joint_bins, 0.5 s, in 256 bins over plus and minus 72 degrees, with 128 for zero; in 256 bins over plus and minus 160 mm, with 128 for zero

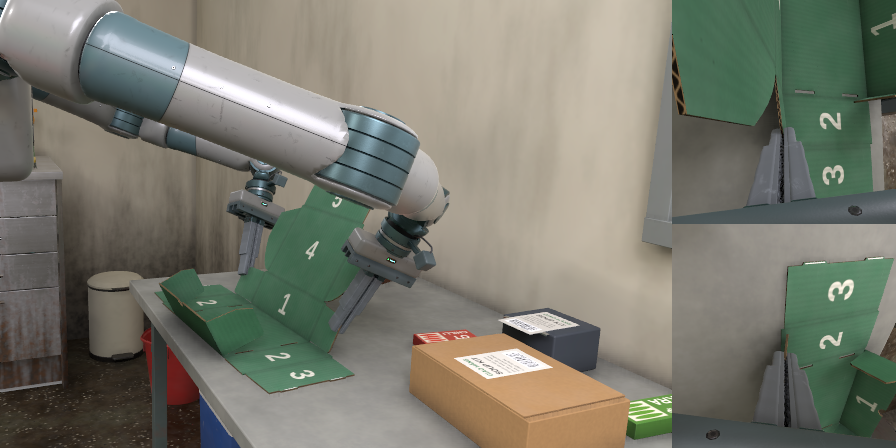R joints 67 38 -87 79 -75 77 -42, 585 -184 56, -33 38 -87, -90 15 40, 2. L joints 70 36 -89 74 107 -79 -49, 597 200 56, -35 -35 -87, -91 -9 40, 2. Torso joints 792. Base. Camera -39 -1078 434, 55 81 -19, 83 -56 4

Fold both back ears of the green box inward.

133 133 118 170 85 118 229 0 133 137 118 174 85 144 228 0 128 128 128 128
